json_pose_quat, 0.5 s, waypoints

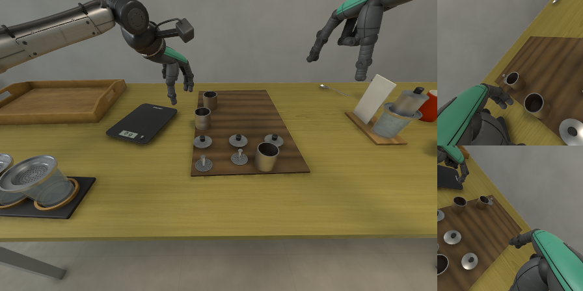R 599 -233 415, 1 -1 -100, 94 34 1, 96, tips 15 -12 123, 24 103 125, 6 106 125, -10 40 66, -21 39 59. L 696 108 304, 0 0 -100, -94 34 0, 68, tips 15 -7 125, 24 -89 126, 6 -90 125, -10 -40 65, -21 -39 59. Base. Head 0 24. Camera 238 0 529, 73 0 -69, 0 -100 0
{"right": {"position": [0.599, -0.233, 0.415], "rotation": [0.006, 0.572, 0.820, 0.000], "gripper": 0.096, "thumb": [0.015, -0.012, 0.123], "index": [0.024, 0.103, 0.125], "middle": [0.006, 0.106, 0.125], "ring": [-0.010, 0.040, 0.066], "little": [-0.021, 0.039, 0.059]}, "left": {"position": [0.696, 0.108, 0.304], "rotation": [0.001, 0.575, -0.818, 0.001], "gripper": 0.068, "thumb": [0.015, -0.007, 0.125], "index": [0.024, -0.089, 0.126], "middle": [0.006, -0.090, 0.125], "ring": [-0.010, -0.040, 0.065], "little": [-0.021, -0.039, 0.059]}, "base": [0.000, 0.000, 0.000], "head": [0.001, 0.417]}

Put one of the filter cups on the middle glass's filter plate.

{"right": {"position": [0.600, -0.233, 0.415], "rotation": [0.005, 0.572, 0.820, 0.001], "index": [0.024, 0.106, 0.124]}, "left": {"position": [0.737, 0.058, 0.255], "rotation": [-0.002, 0.579, -0.816, 0.003], "gripper": 0.074, "thumb": [0.015, -0.003, 0.125], "index": [0.024, -0.092, 0.126], "middle": [0.006, -0.091, 0.125], "ring": [-0.010, -0.040, 0.067], "little": [-0.021, -0.039, 0.060]}, "base": [0.000, 0.000, -0.001]}
